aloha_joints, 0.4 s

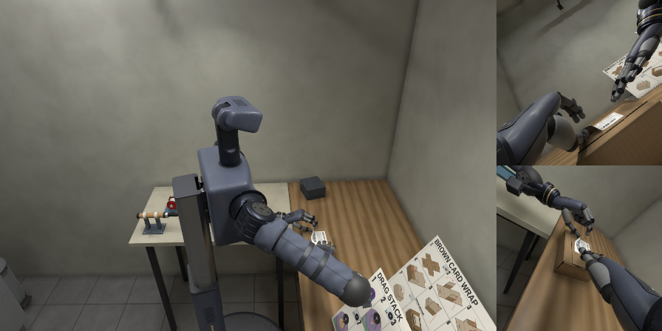R joints 63 44 -116 114 -1 -27 66, 380 -53 57, 9 14 -99, 52 84 17, 28, tips 55 104 75, 26 142 99, 4 151 104, -18 145 98, -40 123 85. L joints -18 31 -29 100 28 26 -9, 429 130 90, 74 -39 -54, -48 25 -84, 20, tips 15 -29 124, 23 -64 125, 6 -64 125, -10 -40 66, -21 -40 59. Torso joints 836. Base. Camera -97 -982 1192, 18 83 -52, 97 -25 -6
[-0.316, 0.550, -0.498, 1.744, 0.482, 0.452, -0.155, 0.21, 0.015, -0.029, 0.124, 0.023, -0.064, 0.125, 0.006, -0.064, 0.125, -0.010, -0.040, 0.066, -0.021, -0.040, 0.059, 1.094, 0.761, -2.028, 1.990, -0.019, -0.468, 1.159, 0.29, 0.055, 0.104, 0.075, 0.026, 0.142, 0.099, 0.004, 0.151, 0.104, -0.018, 0.145, 0.098, -0.040, 0.123, 0.085, 0.836, 0.000, 0.000, 0.000]

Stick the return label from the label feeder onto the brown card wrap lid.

[-0.323, 0.528, -0.493, 1.746, 0.480, 0.444, -0.173, 0.21, 0.016, -0.029, 0.124, 0.023, -0.064, 0.125, 0.006, -0.064, 0.125, -0.010, -0.040, 0.066, -0.022, -0.040, 0.058, 1.129, 0.764, -2.059, 2.004, 0.020, -0.473, 1.149, 0.29, 0.055, 0.104, 0.075, 0.026, 0.143, 0.097, 0.004, 0.153, 0.102, -0.018, 0.145, 0.098, -0.040, 0.122, 0.086, 0.836, 0.000, 0.000, 0.000]
